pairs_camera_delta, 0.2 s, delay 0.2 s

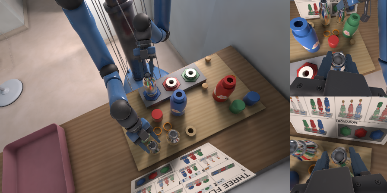R 30 208 662, 54 71 45, -72 66 -19, 51. L 10 -102 719, 11 94 31, -99 7 14, 33. Base. Camera 829, -15 -43 -89

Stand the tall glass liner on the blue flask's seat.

R: position x=+0 y=+0 z=+1 grip=-22 | L: position x=+1 y=+2 z=+3 rotation rx=-0.2 ry=-0.1 rz=+0.1 grip=+18 | base forward=+0 left=+0 turn_left=+0.0
